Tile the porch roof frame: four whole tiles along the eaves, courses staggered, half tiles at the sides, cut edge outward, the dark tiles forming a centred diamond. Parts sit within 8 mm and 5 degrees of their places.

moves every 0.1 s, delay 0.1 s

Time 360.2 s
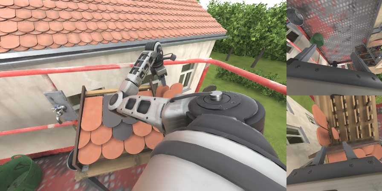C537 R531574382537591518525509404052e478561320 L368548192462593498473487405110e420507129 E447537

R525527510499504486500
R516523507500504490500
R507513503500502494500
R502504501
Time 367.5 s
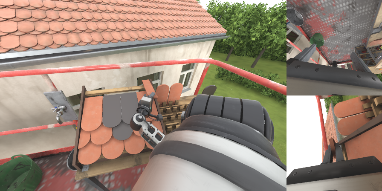C537 R514586368540499592500600501010e547604273 L368548192462593498473486405110e420507129 E447537

R503508498500500500540
R502504499500500500540
R501502500500500500528
hold
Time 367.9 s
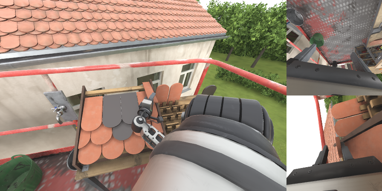C537 R515590368540499592500600501050e548604272 L368549192462593498473487405110e420507129 E447537

hold
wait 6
R500501500
hold
hold
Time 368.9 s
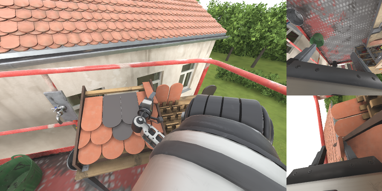C537 R515590368540499592500600501052e548604272 L368549192462593498473487405110e420507129 E447537

hold
R500507499493500499500
R500514498486501498500e496501499
R501516491482501497500
R503515483481500496500
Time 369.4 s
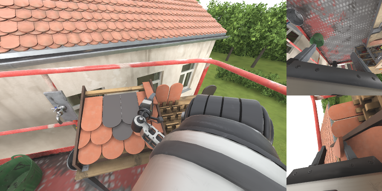C537 R515593367540507591501600491052e547604272 L368549192462593498473487405110e420507129 E447537

R505515477481500496500
R505511476482500496500
R504499487485502495500
R503486502488504493500
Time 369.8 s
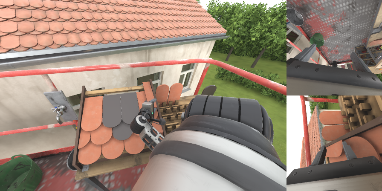C537 R516599359542529586507593465052e546604266 L368549192462593498473487405110e420507129 E447537

R504476516488506491500
R507471524487508489500
R512471531486509489500e459499549
R516473535486508490500e452494543
